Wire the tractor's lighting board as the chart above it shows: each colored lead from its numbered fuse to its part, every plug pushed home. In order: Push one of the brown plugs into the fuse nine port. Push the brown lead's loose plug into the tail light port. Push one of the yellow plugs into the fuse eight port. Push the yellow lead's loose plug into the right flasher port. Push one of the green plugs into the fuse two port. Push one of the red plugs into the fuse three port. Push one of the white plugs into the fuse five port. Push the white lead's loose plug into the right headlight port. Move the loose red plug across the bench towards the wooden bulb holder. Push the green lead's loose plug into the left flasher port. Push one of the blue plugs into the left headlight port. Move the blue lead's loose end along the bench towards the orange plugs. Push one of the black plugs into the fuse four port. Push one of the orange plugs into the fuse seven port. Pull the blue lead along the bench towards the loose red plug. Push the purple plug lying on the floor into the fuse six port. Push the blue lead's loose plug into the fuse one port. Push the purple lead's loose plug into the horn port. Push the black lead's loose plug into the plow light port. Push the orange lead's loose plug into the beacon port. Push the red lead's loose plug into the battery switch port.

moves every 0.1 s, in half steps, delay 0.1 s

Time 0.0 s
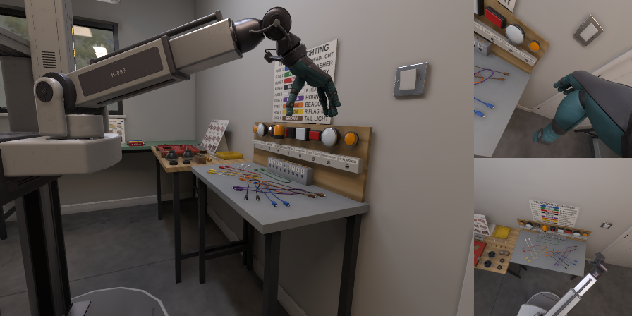C509 R547495414500600500597500522093t515490622i521603619m504605623r487605619l472601598e498452408

hold
R502500501m500499500
Ri498500500m500485501r500493502l500498501
Ri496500500m500461494r500464501l501481507
Ri495500500m501443477r501442485l504457503
Rm502450466r503440464l509440482
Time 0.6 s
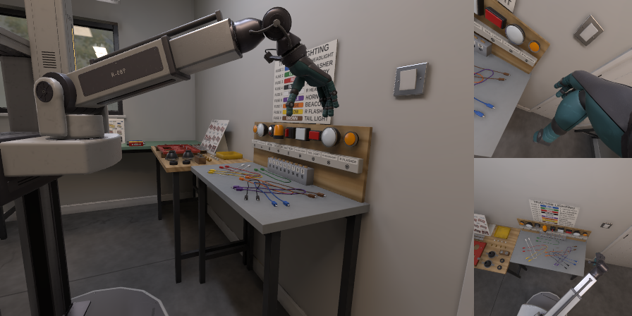C509 R547495414500600500597500522080t515490622i518603619m504566617r487570620l473581605e498451408

Rm502471471r504463462l509452467
Rm501489484r503485473
Rm501497494r501496488l502495487
Rr500498494l502499494
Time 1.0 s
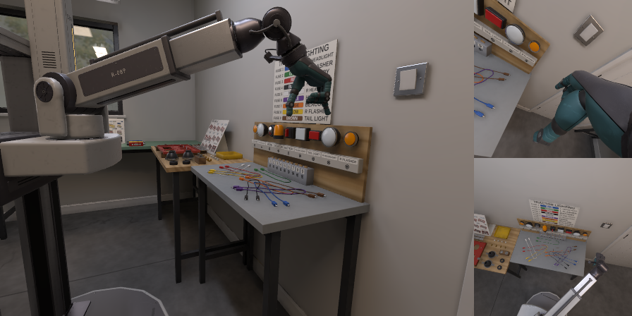C509 R547495414500600500597500522065t515490622i516603619m506537588r491532581l481533574e498451408

R502504504501504498500t500504500i499497501r500499497l501499497
R505512511502510497500t500508500i499494502
R509520518505520493500t500510500i500491503
R512526525507528490500t500511500i500490503
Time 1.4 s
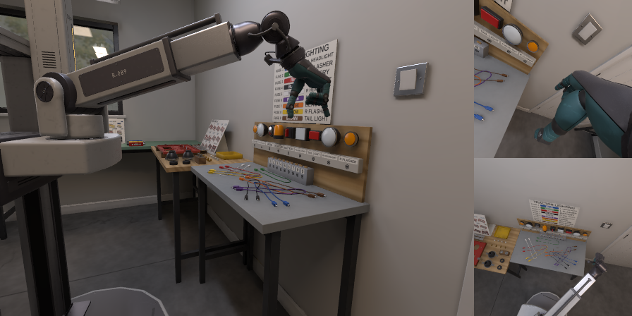C509 R548497415501600501599498517057t515496622i515599620m507537587r491531578l481532571e497453410

R511532530510532490500t500511500i500490502
R512534535510534490500t500511500i500490502
R515536537508536489500t500510500i500489501
R516536540508536489500t500507500i500489501
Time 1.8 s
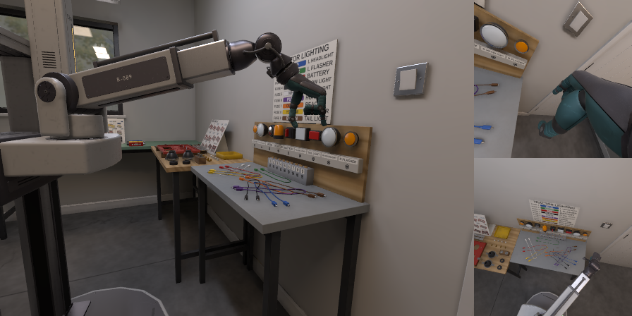C509 R551504423511599507599490489035t515511622i515584623m507537587r491531578l481532571e494463421

R515540542508534489500t500505500i500489500
R515540542508534489500t500504500i500490500
R516540543508536489500t500505500
R516540543508536489500t500507500i500494500
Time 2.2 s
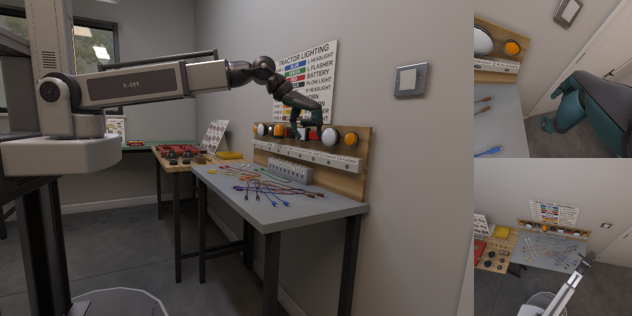C509 R554512431520598509593484467024t515516622i515573623m507537587r491531578l481532571e493470431

R517542546508536489500t500508500
R517542546509536487500t500508500
R517542546511534488500t501506498i501490498m500499498r500500498l501500499
R517544546510534490500t500501500i499500500m500500499r500500499l501500500
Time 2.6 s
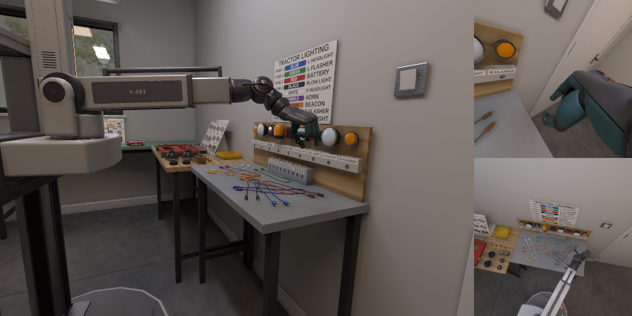C509 R558521442532594508577479440010t515526622i516566623m507536587r491531578l481532570e494482448

R517544546510536490500t500501500i500501500
R517542546508536489500i499505501m500500501
R516544543508536489500
R518544544510536490500
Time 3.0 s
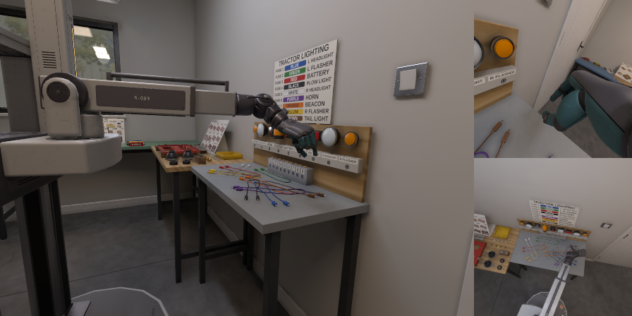C509 R561529450540591505560478423011t515527622i515568623m507536587r491531578l482532570e497489459

R518544544510536490500
R518544544510536490500
R516544543510536490500
R516544543510536490500
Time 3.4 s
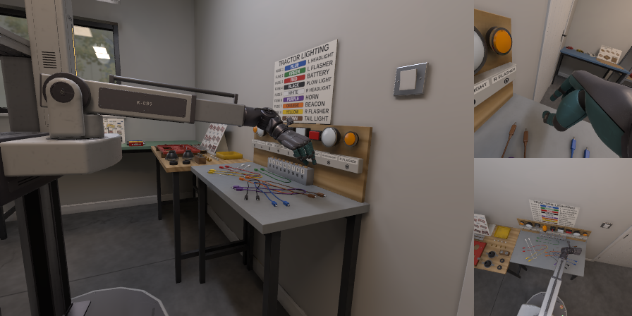C509 R565539460549587499532481407011t515527622i515568623m507536587r491531578l482532570e505500477

R517544541510536490500
R516544540510534490500
R514544539510534490500
R515544537510536490500
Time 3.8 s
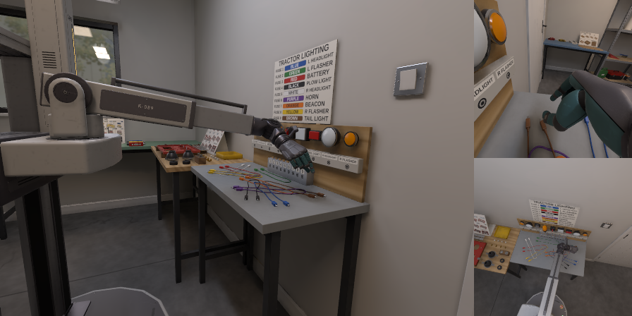C509 R568548469555583491505486401011t515527622i515568623m507536587r491531578l482532570e514509491

R515544535508536491500
R514542532508534491500
R511538527507530490500
R508532520506524492500
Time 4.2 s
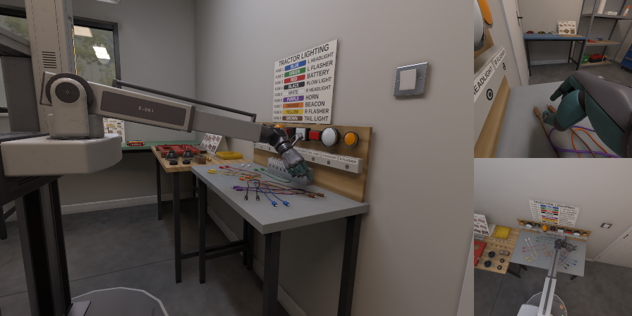C509 R571556475558580483482491402011t515527622i515568623m507536587r491531578l482532570e521515500

R506526512505518496500
R505524506504512498500
R502516504
R500506500
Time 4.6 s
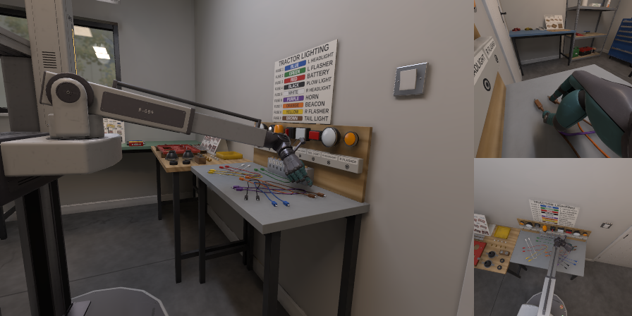C509 R572562478558578478470495405011t515527622i515568623m507536587r491531578l482532570e526521505

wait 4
R501500498
R502500497
hold
hold
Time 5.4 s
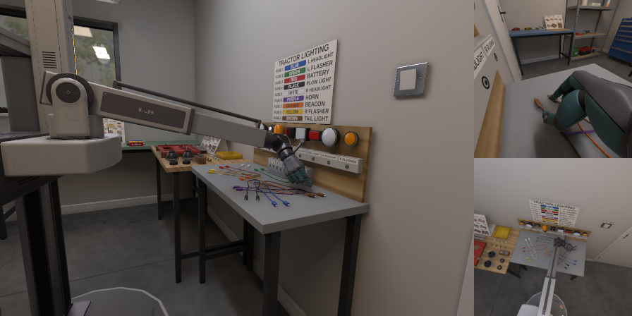C509 R572562478558578478471495405011t515527622i515568623m507536587r491531578l482532570e526522505

R499500497500502500500
R497502486500506500500
R494504474500512500500
R493508468502516501500
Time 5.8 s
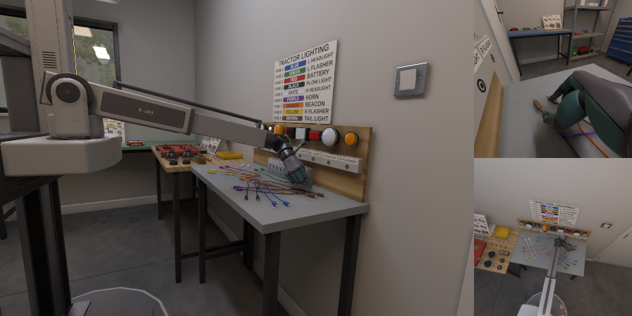C509 R571563475557578475466495406011t515527622i515568623m507536587r491531578l482532570e527522503

R494512469503516499500t500502500i501497500
R495518472500514500500t500505500i501494499
R496524478500514500500t500505500i501494499
R496526485500510500500t499505500i500497500
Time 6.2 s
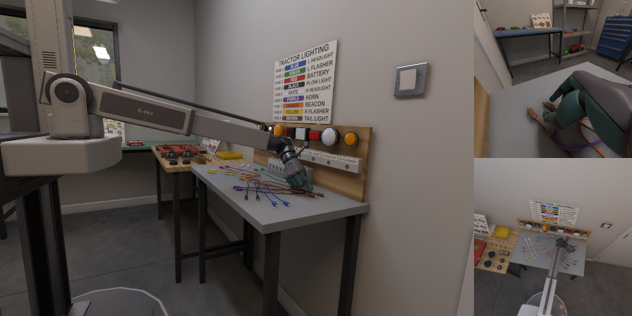C509 R570566469554578470456496410004t516531622i516563622m507536587r491531578l482532570e530525500

R498524492500506500500t500504500i500501500
R499516494t500504500
R501508496t500504500i500498500
R501506498t499504500i500496499
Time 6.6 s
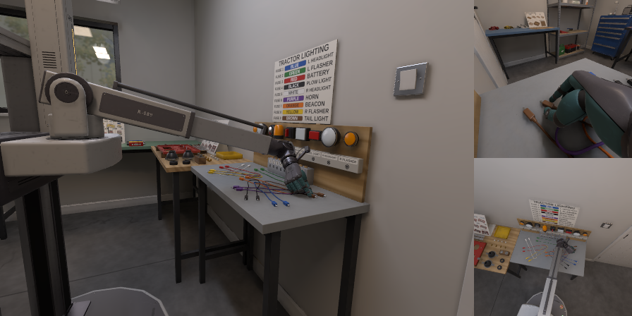C509 R569570468554578468454496411000t516535622i516564622m507536587r491531578l482532570e531528500

Rt498504500i500495499
Rt498500500i500501500
R502504497t499512495i502487497m500499498r500499498l501500499
Rt501525487i505473490m500498496r500499496l501499496
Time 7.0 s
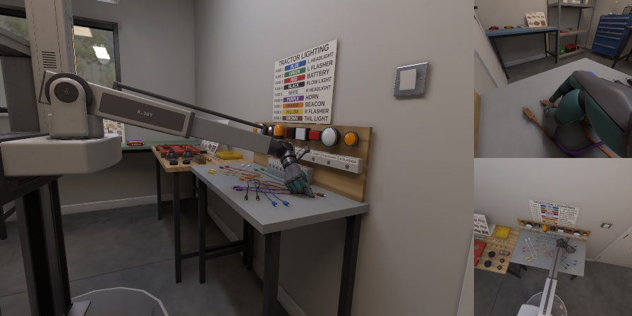C509 R569570468554578468454496411000t517537622i516562622m507536587r491531578l482532570e531528500

Rt503533480i507465483m500498496l502499496
Rt503531482i507467485m500498496r500499496l502499496
Rt502530484i506469486m500498496r500499496l502500496
R501498498t502528485i506471487m500498496r500499496l501500496
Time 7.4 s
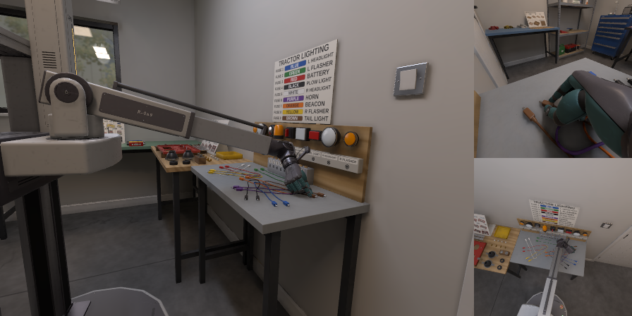C509 R569570468554578468454496411000t517539621i516559622m507534583r492530574l483531565e531528500

R499490497t501526487i505472488m500499496r500499496l501499496
R498476499t501522490i504477491m500499496r500499496l501500496
R493452500502496501500t499513495i502486496m500499496r500499496l501500496
R483432503502490501500t500509496i501490497m500499496r500499496
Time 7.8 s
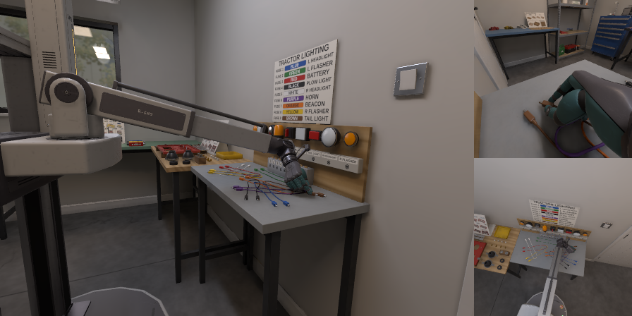C509 R569565468554579469455496411000t516538622i517560622m506532578r492529569l484530559e530523499

R463424511501480498500m500499496r500500496l500500498
R447428519501470498500t502510497i501492498m501499496r500500496
R439448528501464498500m501500497
R440472537501462498500i501493498m500500497r500500497
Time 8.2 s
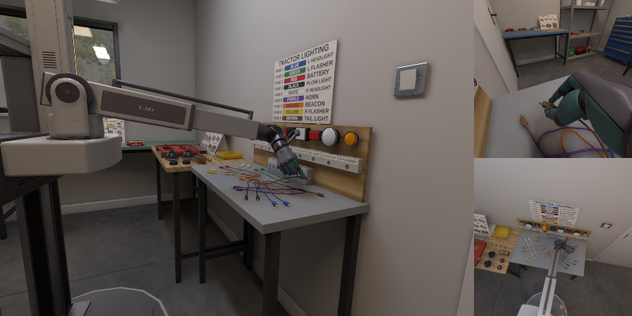C509 R560551472558579479470497405000t515537622i516559622m507531573r492528565l483530557e518513498

R449494542501462498500m500501498
R460506547501462498500m500501498r500501498
R472516554503462499500t502510496i501494498
R483522559503462499500
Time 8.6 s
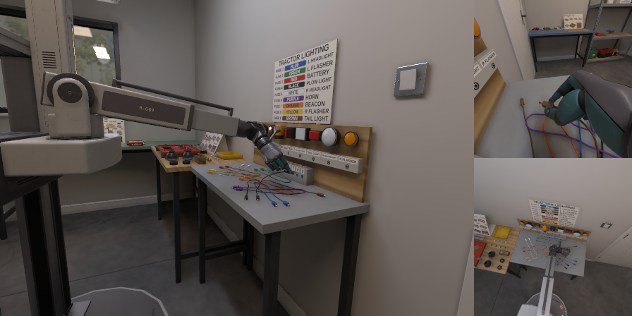C509 R550551484563578499501498400000t516537622i516559622m507532570r492529564l483530556e494510499

R503526563503460499500t502511496i501492498
R519530567503460499500t502513495i501489497
R538530568503464499500t503516494i502487496
R552530565503468499500t503518492i502485495
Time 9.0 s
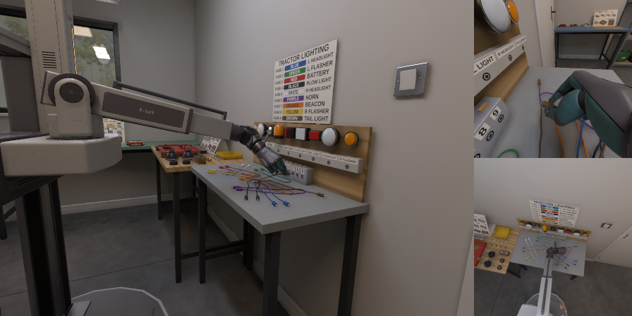C509 R551556497561578516526499403000t516537622i516560622m507533570r492529564l483530556e490514501

R557526552503476499500t503519491i503482494
R551522535503484499500t504523489i504476492
R537516521501490498500t505528485i506470487
R525510510t505528484i506469486
